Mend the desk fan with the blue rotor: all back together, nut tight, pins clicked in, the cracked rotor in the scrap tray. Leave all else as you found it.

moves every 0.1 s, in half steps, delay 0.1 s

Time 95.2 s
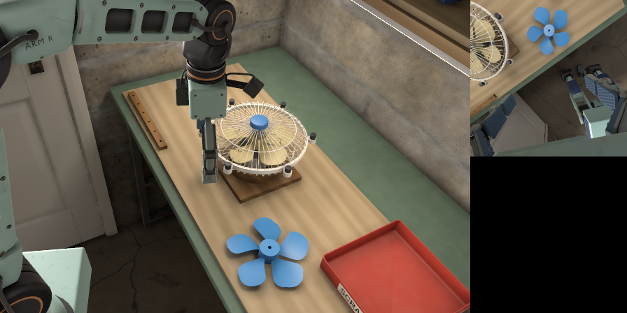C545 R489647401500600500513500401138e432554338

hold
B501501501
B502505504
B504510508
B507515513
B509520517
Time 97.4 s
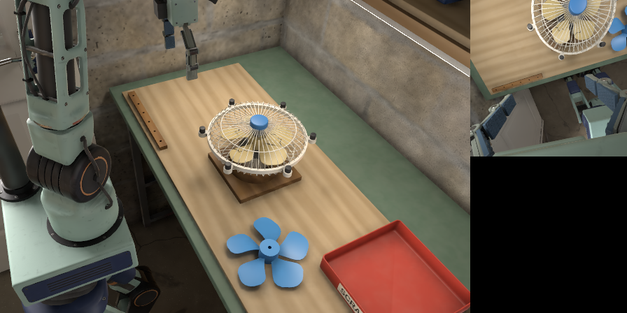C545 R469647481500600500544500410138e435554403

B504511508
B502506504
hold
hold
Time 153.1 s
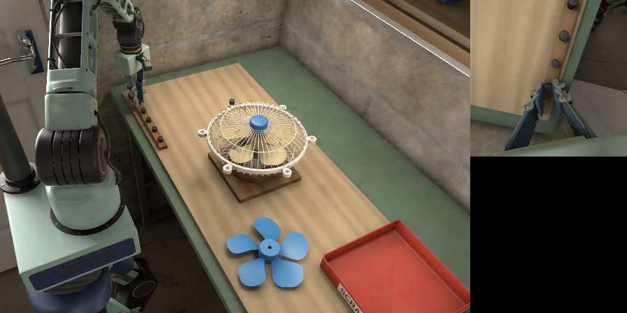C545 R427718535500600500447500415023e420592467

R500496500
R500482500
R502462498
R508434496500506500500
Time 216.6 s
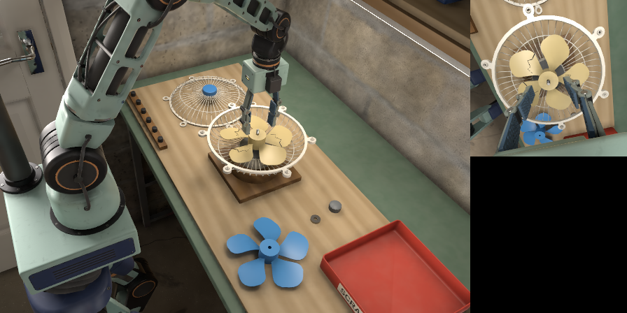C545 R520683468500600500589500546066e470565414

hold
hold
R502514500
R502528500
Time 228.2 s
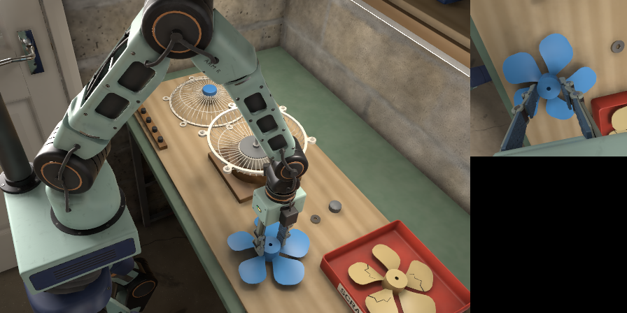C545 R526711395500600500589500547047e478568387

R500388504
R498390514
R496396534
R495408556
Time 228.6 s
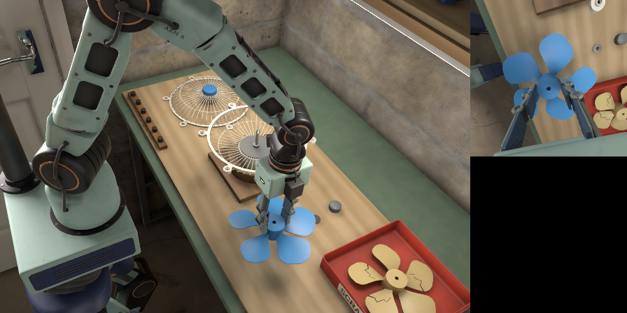C545 R526689396501600500588499547047e461559388

R493432580
R491458598
R489482608
R489494612
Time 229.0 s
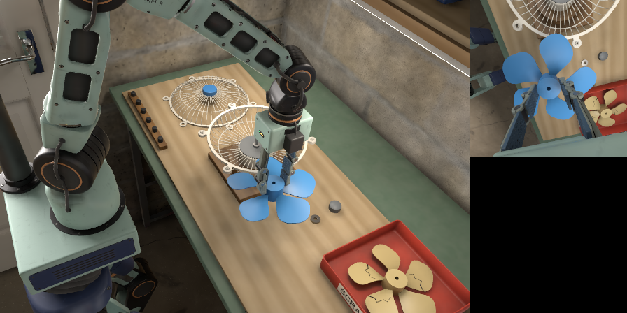C545 R524673412500600500589500547047e453556393

R489500614
R489502614
R489502614
R489502612
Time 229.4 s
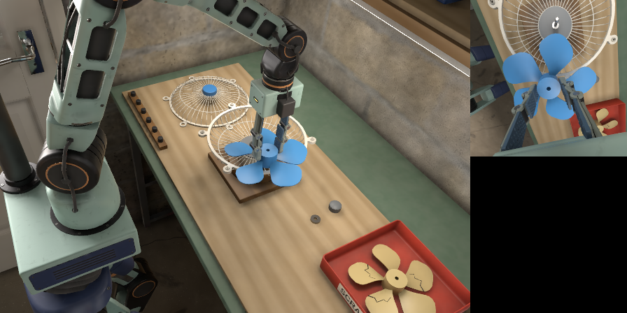C545 R523673437500600499588500547047e458558399

R489502612
R489504606
R491508580
R494508552
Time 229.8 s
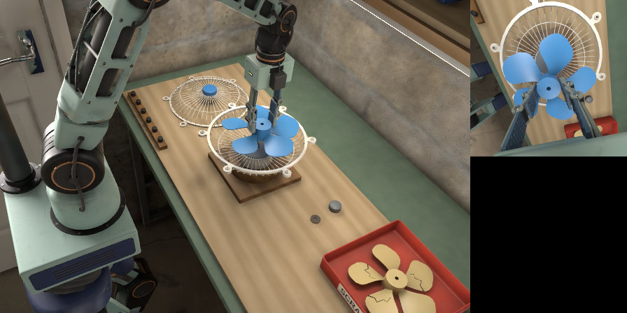C545 R521673458500600499588501547047e465562407

R498504524
hold
hold
hold
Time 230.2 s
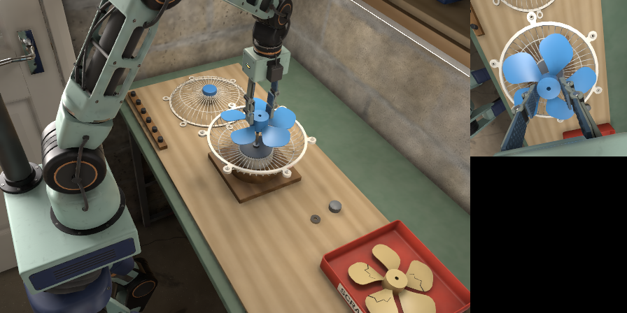C545 R520675468500600500588500547047e468564411

R500500500
R500504500
R500506500
R502508500
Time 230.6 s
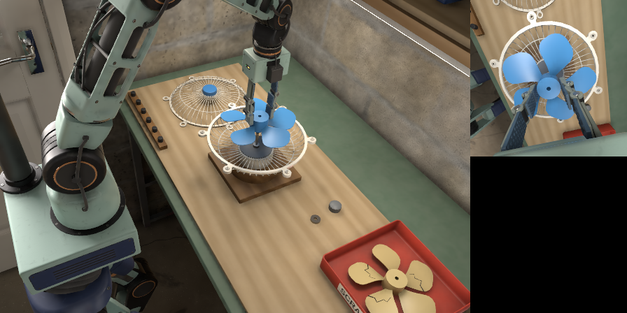C545 R520675468500600500588500547047e468564411

R502508500
R500508500
R500510500
R500510500
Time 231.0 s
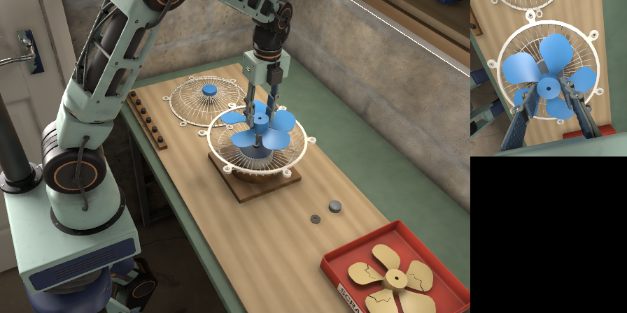C545 R520677468500600500588500547047e468564411

R500510500
R500510500
R500514500
R500512500
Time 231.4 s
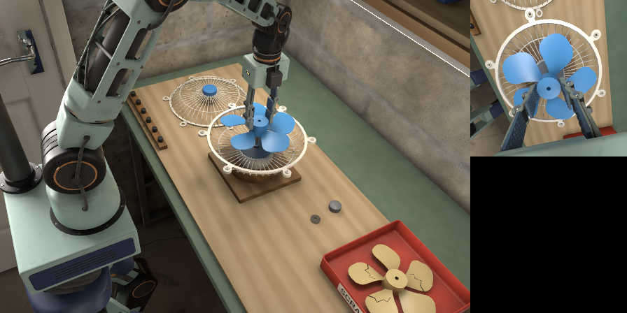C545 R520679468500600500588500547047e469565411

R500510500
R500510500
R502512500
R500512500
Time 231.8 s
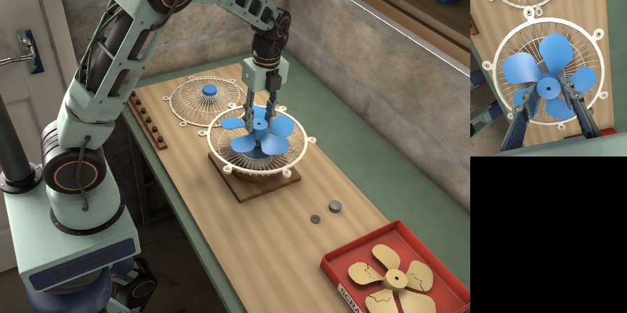C545 R520682468500600500588500547047e470565412

R500510500
R500510500
R502510500
R502510500
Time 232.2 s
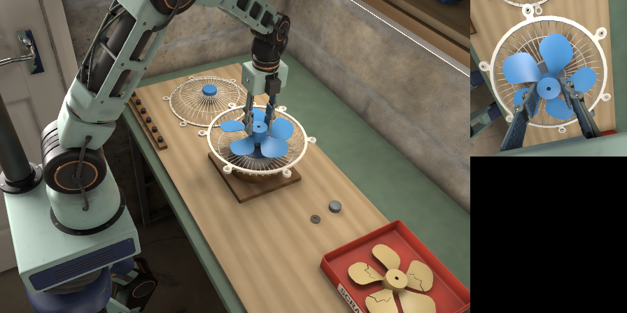C545 R520684468500600500588500547047e471566413

R502510500
R500512500
R500512500
R502510500
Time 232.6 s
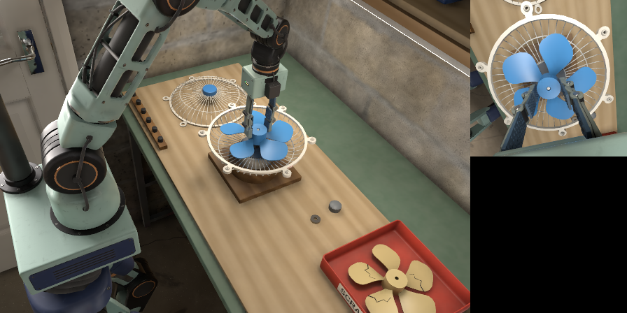C545 R520687468500600500588500547047e473567413

R502510498
R502510498
R502512500
R502512500
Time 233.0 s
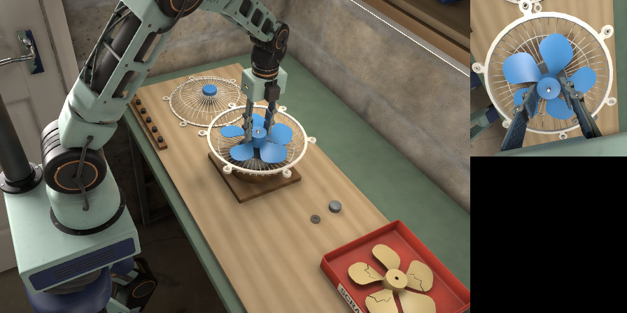C545 R520689468500600500588500547047e474568414

R502510500500500500519
R502506498
hold
hold
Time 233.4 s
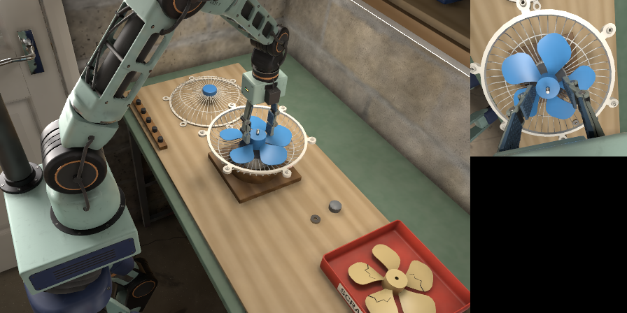C545 R520691468500600500588500547066e474568414

hold
hold
hold
R498484500
R500464500
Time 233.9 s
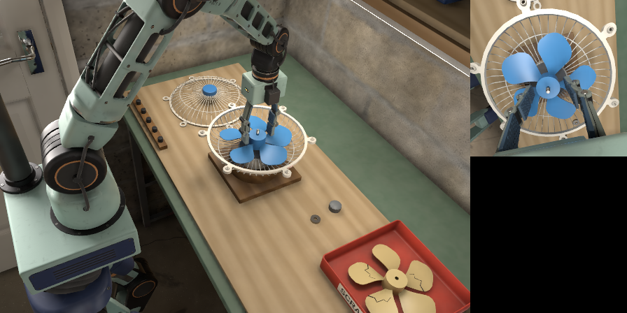C545 R520691468500600500588500547066e474568414

R510446490
R522438476500500500474
R542456454
R559480433
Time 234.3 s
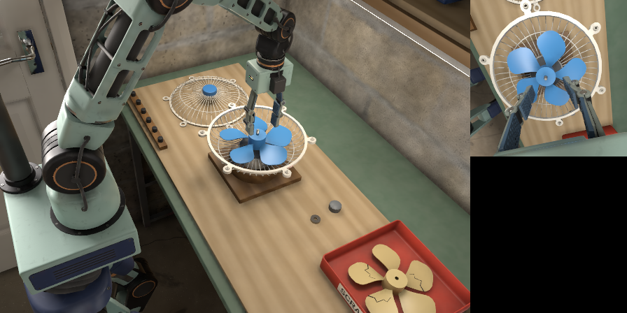C545 R523679464500600500588499547059e470565411

R569496421
R569500421
R567502421
R569506421
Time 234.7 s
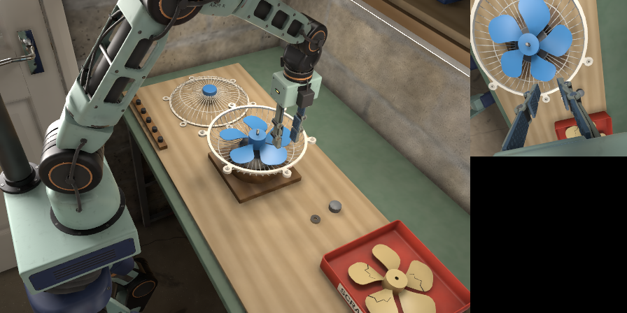C545 R537678448500600500588500547040e473566404

R569514423
R567526425
R561542433
R551562442
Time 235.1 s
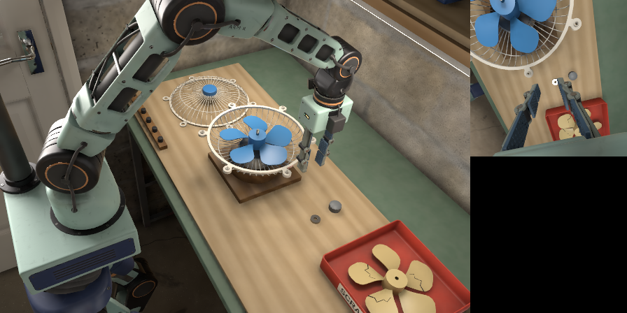C545 R552682431499600500588500547040e481570398

R536580460
R522594474
R510598490
R502594498
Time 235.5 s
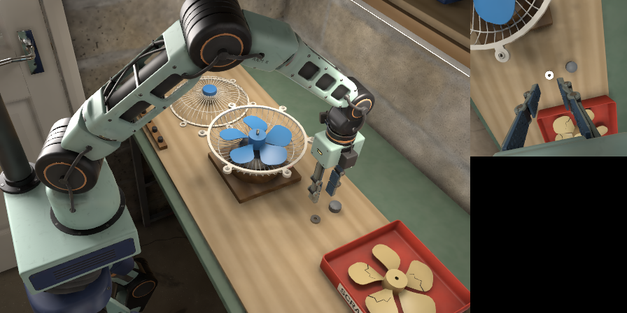C545 R559700423499600500588501547040e491578396

R500574502
R500546502
R500520500
hold
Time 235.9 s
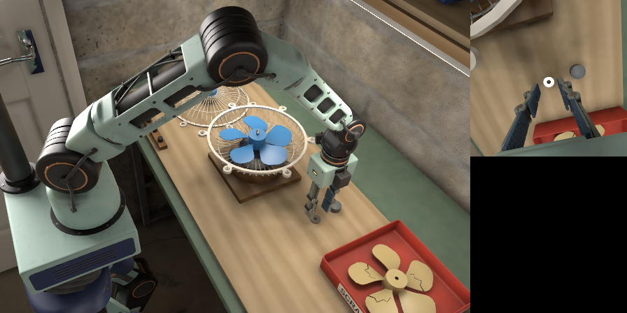C545 R559714423500600500588500547040e498586397

R500500500
hold
R500502500
R500512500
R500526500
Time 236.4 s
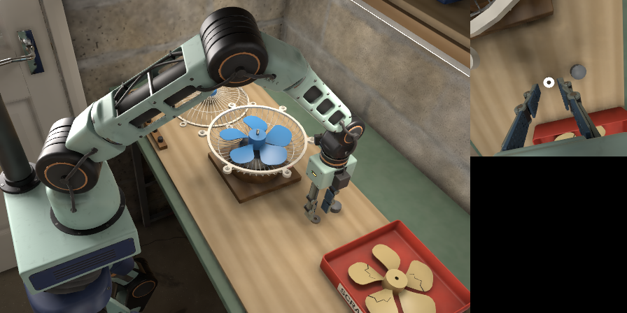C545 R559715423500600500588500547040e498586397

R502532502
R502530502
R500518500
hold
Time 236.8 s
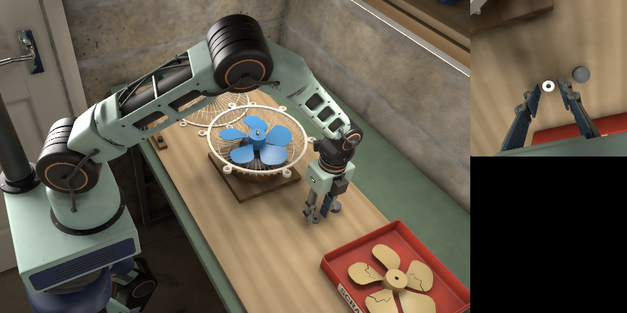C545 R559721423500600500588500547040e501590398

hold
R500500500500500500460
hold
hold
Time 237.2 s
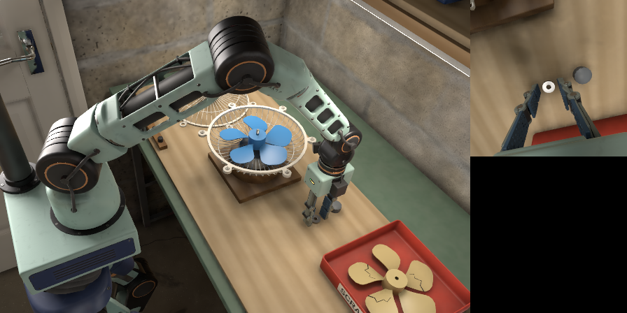C545 R559721423500600500588500547039e501590398

hold
hold
hold
hold
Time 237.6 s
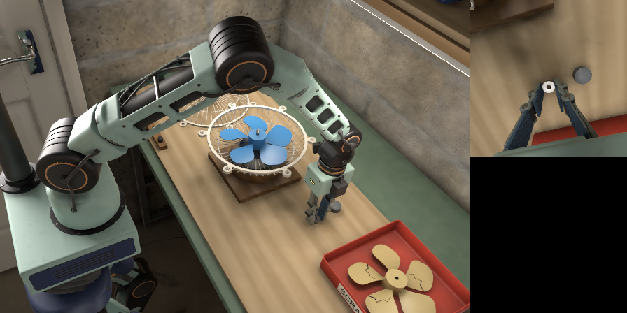C545 R559721423500600500588500547025e501590398

hold
R500482500
R498460500
R496432502
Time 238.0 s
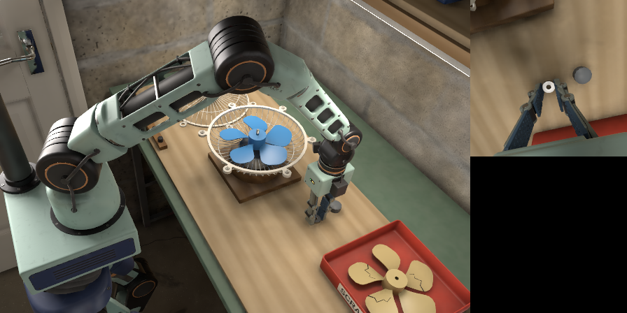C545 R559720423500600500588500547025e500589398

R494410506
R490398512
R482398520
R472404532
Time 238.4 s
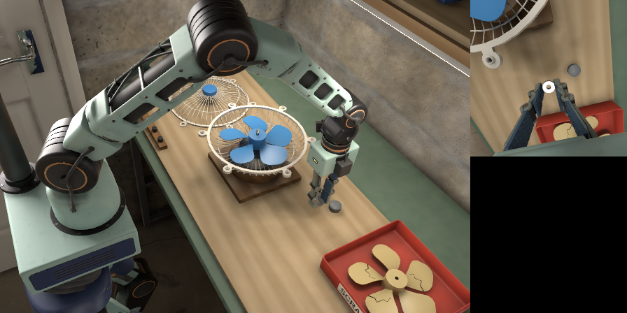C545 R558702424500600500588500547025e492580396

R460412542
R449428556
R441446567
R435468575
